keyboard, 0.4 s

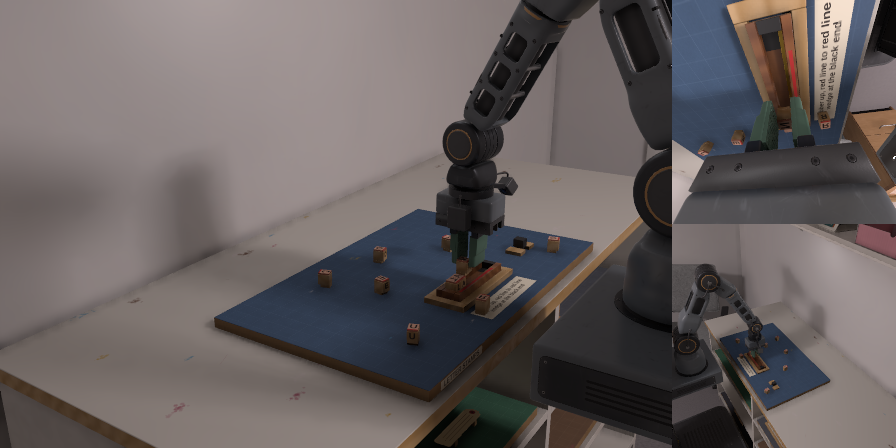R 201 467 1149, -1 100 0, 81 1 -59, 19. Base. Camera 546, -1 33 94, 100 3 0

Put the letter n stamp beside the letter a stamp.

> d1 f5 w1 e1 x19
